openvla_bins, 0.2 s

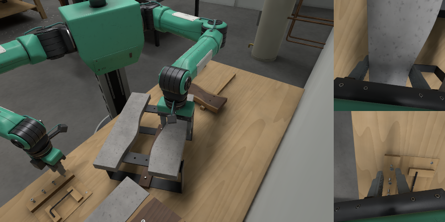R -398 216 751, 6 72 69, 92 22 -31, 26. L 34 61 718, 6 71 70, -95 -18 26, 77. Base. Camera 1471, -5 -72 -69

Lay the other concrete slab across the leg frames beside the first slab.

128 128 128 128 128 128 61 128 130 129 127 128 128 156 128 128 128
